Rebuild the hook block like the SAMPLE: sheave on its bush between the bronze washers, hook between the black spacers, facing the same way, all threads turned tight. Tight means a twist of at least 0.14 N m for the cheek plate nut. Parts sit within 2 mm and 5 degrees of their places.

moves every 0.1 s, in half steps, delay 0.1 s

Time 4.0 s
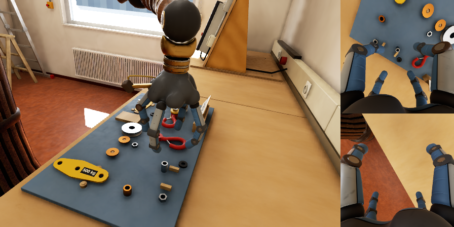C528 R392541248501600499502499400195t500390679i609500679m500609679r391500679e448470336 L503580365499600501411499545108t500569679i558500679m500442679r442500679e470491464

L497538498t500488500i487500500m500513500r513500500
L498518503t500487500i487500500m500513500r513500500
Lt500487500i487500500m500513500r513500500
Lt500487500i487500500m500513500r513500500
Lt500487500i487500500m500513500r513500500
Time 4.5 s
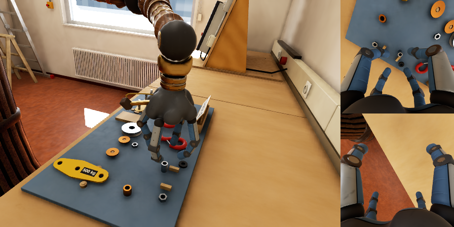C528 R392541249501600499502499400195t500390679i609500679m500609679r391500679e448470336 L503587364500600500410500544070t500550679i540500679m500460679r460500679e469496461

Lt500487500i487500500m500513500r513500500
Lt500487499i493500499m500506499r506500499
Lt500487499i494500499m500506499r506500499
L497496505t500498499i495500498m500505498r505500498
Lt500494497i485500494m500515494r515500494
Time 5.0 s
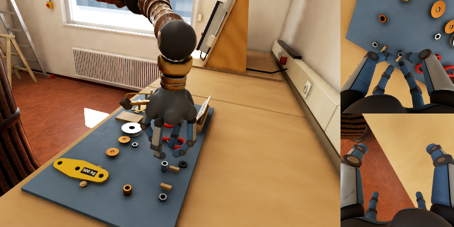C528 R392541248501600499502499400195t500390679i609500679m500609679r391500679e448470336 L503587364500600500410500545037t500530679i526500679m500474679r474500679e469496461

Lt500497500i499500500m500501500r501500500
Lt500497501
Lt500499502
Lt500499500i500500501m500500501r500500501
Lt500492496i488500494m500512494r512500494
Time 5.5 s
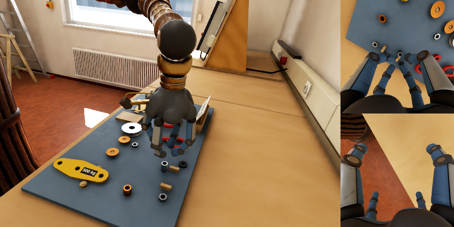C528 R392541248501600499502499400195t500390679i609500679m500609679r391500679e448470336 L503587364500600500410500545031t500527679i524500678m500476678r476500678e469496461

Lt500498499i499500499m500501499r501500499
Lt500499501i504500501m500496501r496500501
hold
hold
L500502503500492500500t500507500i508500501m500491501r491500501
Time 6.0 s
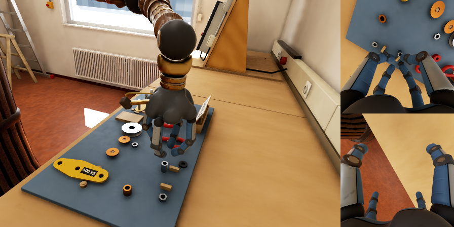C528 R392541248501600499502499400195t500390679i609500679m500609679r391500679e448470336 L503587364500600500410500545028t500524679i524500678m500476678r476500678e469496461

L505506503500484500500t500513501i513500501m500487501r487500501
L510510502500476500500t500517500i517500500m500483500r483500500
L515514503498470499500t500514500i516500500m500485500r485500500
L517518504498466499500r490500500
L518518505500464500500t500504500
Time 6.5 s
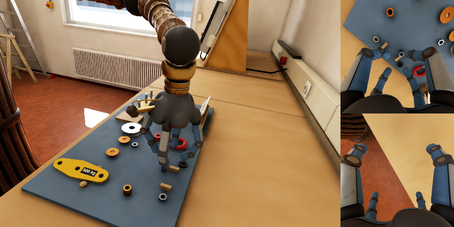C528 R392541248501600499502499400195t500390679i609500679m500609679r391500679e448470336 L506590364500600500403500525064t500542679i541500679m500459678r459500678e469498460

L518518505500462500500
L518518505498462499500
L517520504498464499500
L517518504498464499500
L517516504501466498500
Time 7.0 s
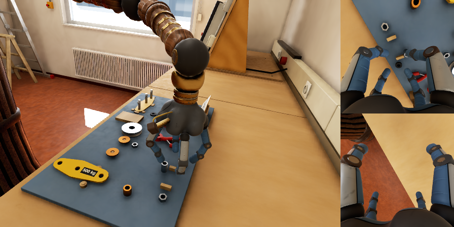C528 R392541248501600499502499400195t500390679i609500679m500609679r391500679e448470336 L512596364499600500401499489069t500545679i545500679m500456679r456500679e468502457

L515514503501472498500
L508510503498478499500
L505506503498486499500
L502502504500494500500
hold
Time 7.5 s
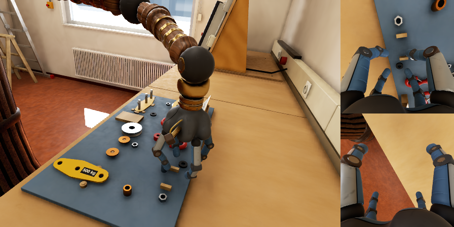C528 R392541248501600499502499400195t500390679i609500679m500609679r391500679e448470336 L515599365500600500405500468069t500545679i545500679m500455679r456500679e467504455

hold
hold
L496480502t500495500i495500500m500504500r505500500
L495464504498498499500
L489464505498488499500t500495500m500504500
L483476507500478500500t500497500i496500500m500504500r504500500
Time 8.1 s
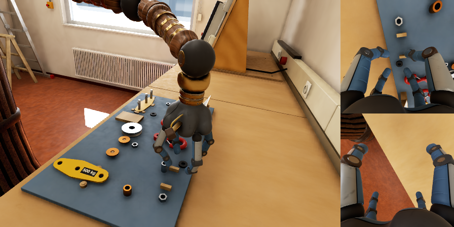C528 R392541248501600499502499400195t500390679i609500679m500609679r391500679e448470336 L515595365500600499406500466062t500540679i541500679m500458679r459500679e467502456

L478488507500472500500t500495498i494500498m500506498r507500498
L475498507500468500500t500499500i499500500m500501500r502500500
L475502507500466500500t500497499i496500499m500504499r504500499
L476502510500466500500t500494498i491500497m500509497r509500497
L474502509500466500500t500499500i499500500m500501500r501500500
